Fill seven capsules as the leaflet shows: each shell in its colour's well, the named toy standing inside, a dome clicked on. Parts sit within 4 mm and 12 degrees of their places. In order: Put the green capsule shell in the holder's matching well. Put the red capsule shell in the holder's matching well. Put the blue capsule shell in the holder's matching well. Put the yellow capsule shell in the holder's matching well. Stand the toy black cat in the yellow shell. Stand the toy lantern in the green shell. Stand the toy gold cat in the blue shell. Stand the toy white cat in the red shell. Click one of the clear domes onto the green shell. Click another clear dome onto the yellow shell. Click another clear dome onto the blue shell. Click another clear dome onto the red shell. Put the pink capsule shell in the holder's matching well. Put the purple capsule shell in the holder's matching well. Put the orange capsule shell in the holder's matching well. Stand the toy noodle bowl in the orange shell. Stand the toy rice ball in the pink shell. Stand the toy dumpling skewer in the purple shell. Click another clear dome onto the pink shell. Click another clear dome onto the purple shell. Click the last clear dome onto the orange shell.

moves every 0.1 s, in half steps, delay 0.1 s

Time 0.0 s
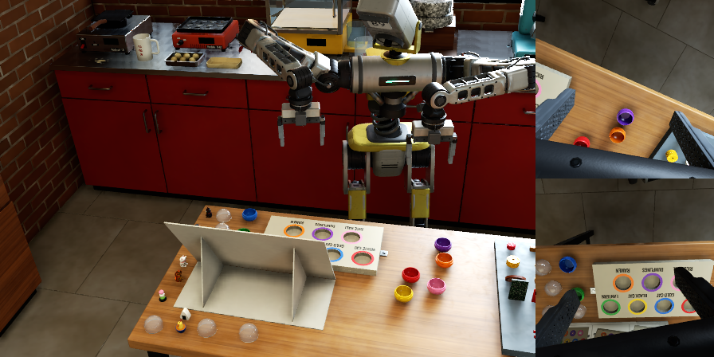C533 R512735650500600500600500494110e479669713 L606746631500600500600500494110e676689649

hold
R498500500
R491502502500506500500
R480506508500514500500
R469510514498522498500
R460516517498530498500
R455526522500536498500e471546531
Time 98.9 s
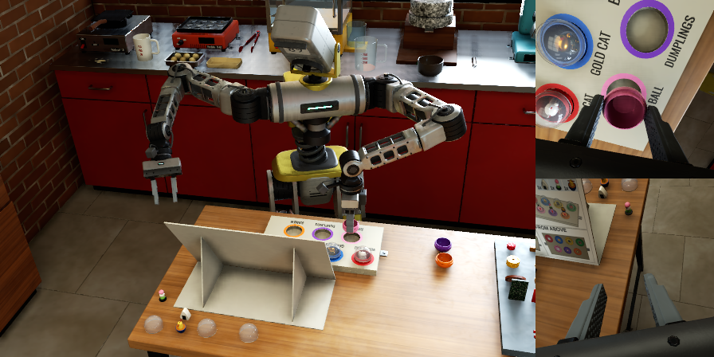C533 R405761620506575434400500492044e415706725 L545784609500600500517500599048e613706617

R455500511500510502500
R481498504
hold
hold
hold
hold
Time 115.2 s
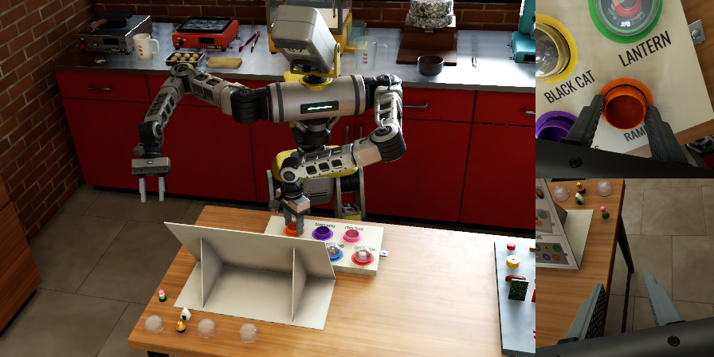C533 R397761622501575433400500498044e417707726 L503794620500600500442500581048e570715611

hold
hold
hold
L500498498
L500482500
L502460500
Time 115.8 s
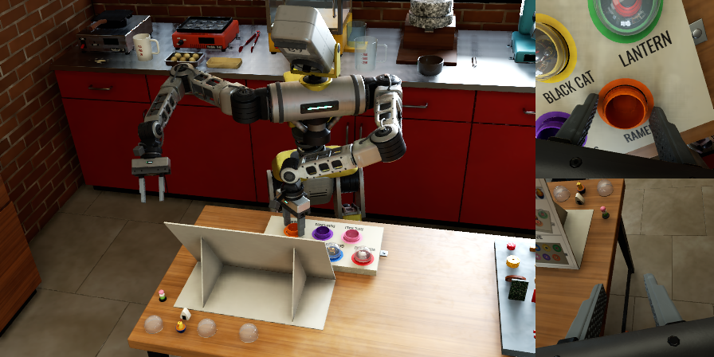C533 R397761622501575433400500498044e417707726 L503794620500600500442500581060e570716611

L508434500
L521416498500500500495
L546420495500498498500
L571436494500496498496
L589458493
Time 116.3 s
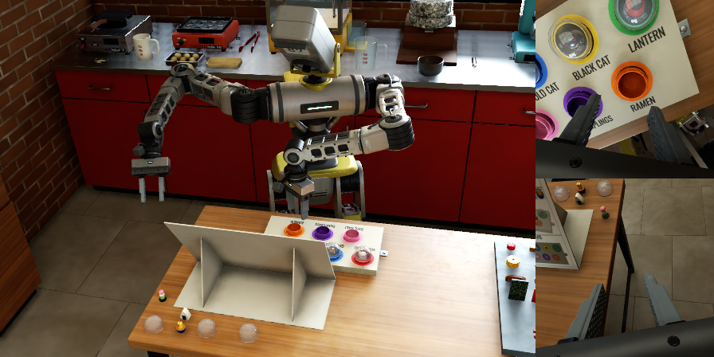C533 R397761622501575433400500498044e417707726 L508776620500600500441500581055e578706610

L602478492500498500497
L604492490500496500500
L604500490500496498497
L604502492502496498500
L604500492
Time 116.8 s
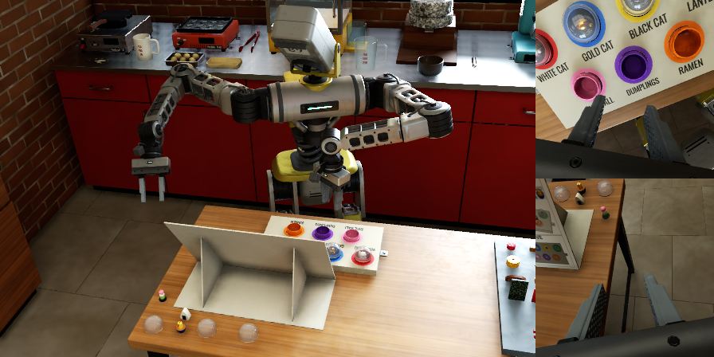C533 R397761622501575433400500498044e417707726 L538770617500600500439500579045e611701617

L604500490500498500500
L604500490500496500500e595498566
L604500492500496498500e584498570
L595500492e574504570
L575500494500498498500e556506558
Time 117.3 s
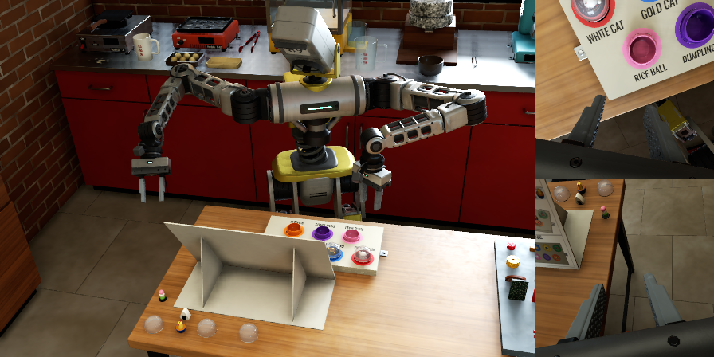C533 R397761622501575433400500498044e417707726 L566770614500600500436500577045e636702635

L552500496e537502542
L527500497
hold
hold
hold
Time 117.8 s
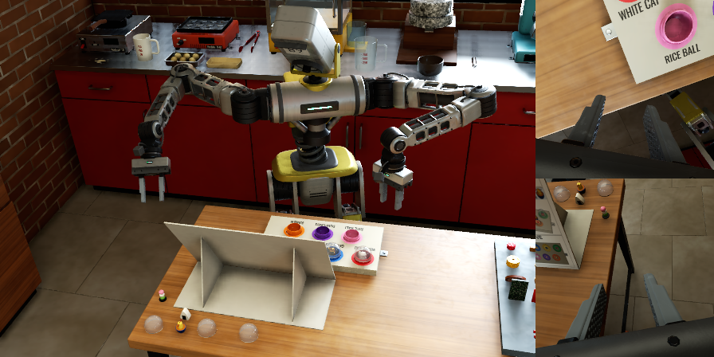C533 R397761622501575433400500498044e417707726 L575770614500600500436500577045e641702641

B499500501
B497500504
B495500509
B492500514
B488500518
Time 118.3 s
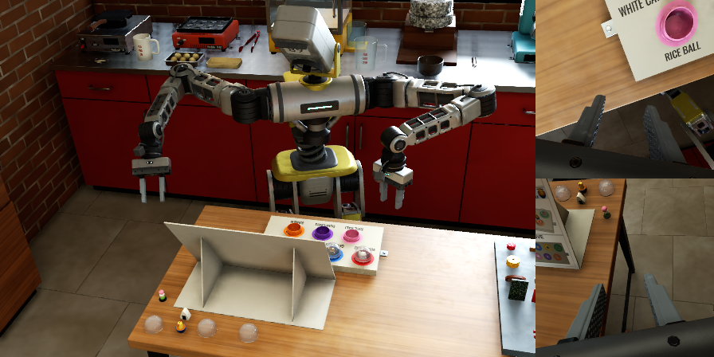C533 R398761621502575434400500497044e416707726 L576770615501600500435500576045e641702643

B485500522
B482499527
B480499532
R500500498 B477499536
L502500500 B475499540
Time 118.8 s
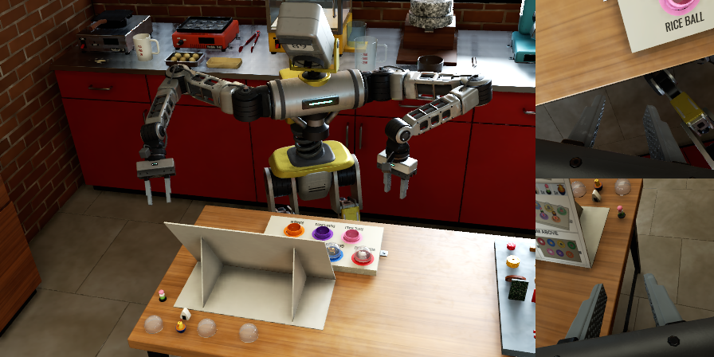C533 R404761618508575434401500487044e412707724 L582770629501600500428500569045e644702663

R502500500 B472499544
B469499548
L500500502 B467499551
B465498555
B462498559
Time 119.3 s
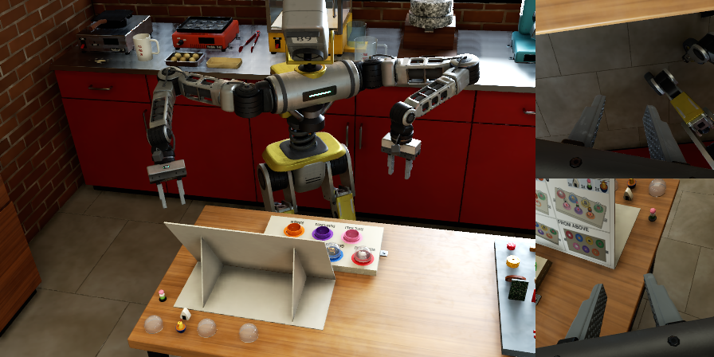C533 R416761614519575436404500471044e406707720 L590770656500600500417500556045e645702699

B460498562
B458498565
L500500500500498500500 B456497568
B455497571
R500500500 B453497574
